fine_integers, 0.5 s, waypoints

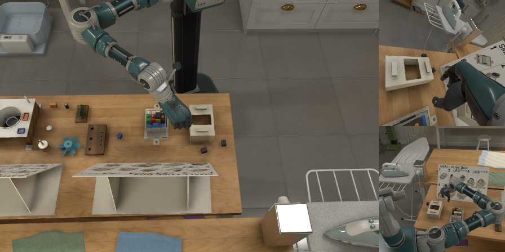R 533 -287 127, -1 0 -100, 88 48 -1, 30, tips 15 16 124, 15 77 125, 6 44 74, -10 41 66, -22 39 60. Base. Camera 1096 -512 1172, -44 21 -87, 38 92 2
53290,-28718,12672,-15972,-26907,73,2994,1505,1564,12422,1536,7734,12501,585,4382,7370,-977,4059,6574,-2163,3878,5974,0,0,0

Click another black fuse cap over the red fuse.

60180,-23949,9320,-5450,-30875,45,3026,1525,1588,12422,1538,7647,12577,582,4347,7307,-978,4061,6532,-2145,3880,5981,-15,-12,0
